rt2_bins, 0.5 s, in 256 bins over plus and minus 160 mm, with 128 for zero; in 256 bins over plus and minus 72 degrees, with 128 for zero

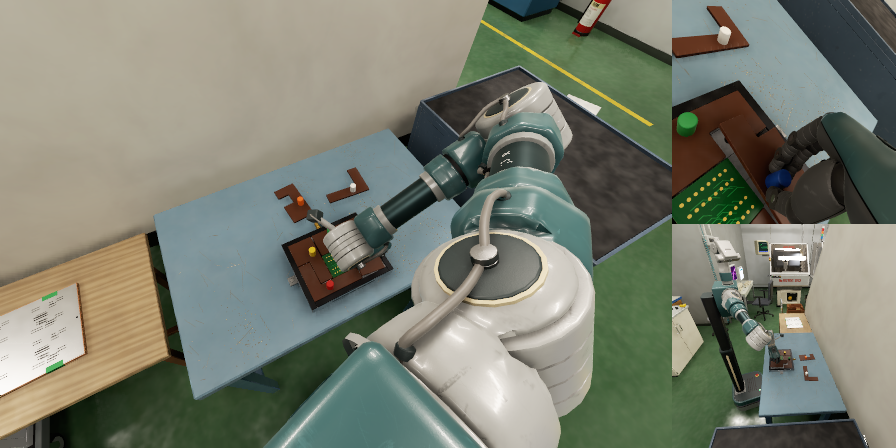R 294 -323 61, 4 7 -100, 9 -99 -7, 10, tips 15 31 124, 24 57 125, 6 55 125, -10 43 56, -22 41 51. Base. Head -44 58. Camera 102 -53 725, 38 -36 -85, -69 -72 0

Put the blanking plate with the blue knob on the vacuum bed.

0 129 128 127 126 129 134 255 127 128 129 128 128 128 128 127 128 128 128 128 128 128 128 128 128 128 128 128
